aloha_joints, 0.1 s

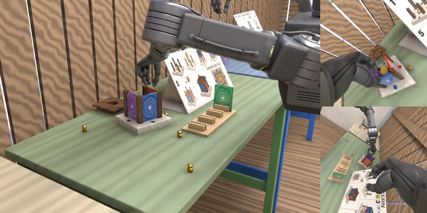R joints 164 69 -138 97 138 -81 -38, 422 -319 383, 0 0 -100, 45 89 0, 21, tips 12 23 104, 20 56 105, 6 56 105, -8 33 55, -18 33 50. L joints 108 27 -110 103 68 -58 68, 555 23 167, 1 1 -100, -95 30 0, 19, tips 13 -23 104, 20 -55 105, 5 -55 105, -9 -34 55, -18 -33 50. Torso joints 731. Base. Camera 30 973 502, 43 -83 -36, -89 -46 -1
[1.883, 0.465, -1.912, 1.790, 1.182, -1.011, 1.189, 0.24, 0.013, -0.023, 0.104, 0.020, -0.055, 0.105, 0.005, -0.055, 0.105, -0.009, -0.034, 0.055, -0.018, -0.033, 0.050, 2.860, 1.196, -2.410, 1.697, 2.414, -1.413, -0.668, 0.26, 0.012, 0.023, 0.104, 0.020, 0.056, 0.105, 0.006, 0.056, 0.105, -0.008, 0.033, 0.055, -0.018, 0.033, 0.050, 0.731, 0.000, 0.000, 0.000]

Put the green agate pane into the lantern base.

[1.907, 0.438, -1.868, 1.825, 1.247, -0.987, 1.079, 0.24, 0.013, -0.023, 0.104, 0.020, -0.055, 0.105, 0.005, -0.056, 0.105, -0.009, -0.034, 0.055, -0.018, -0.033, 0.050, 2.858, 1.196, -2.410, 1.696, 2.414, -1.412, -0.669, 0.26, 0.012, 0.022, 0.104, 0.020, 0.056, 0.105, 0.006, 0.056, 0.105, -0.008, 0.033, 0.055, -0.018, 0.033, 0.051, 0.730, 0.000, 0.000, 0.000]
